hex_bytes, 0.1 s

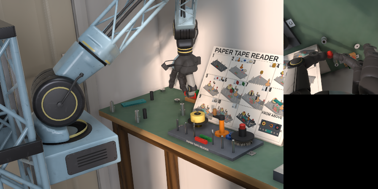R 138 537 1567, -1 99 11, -26 -11 96, 16, tips 0 -22 158, 30 106 171, 0 17 160, -30 105 171. Base. Camera 621, -3 32 95, 100 9 0

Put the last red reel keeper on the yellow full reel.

8386ED7BE8047FD7F8FE9800800800800800800800800800800800800800800800
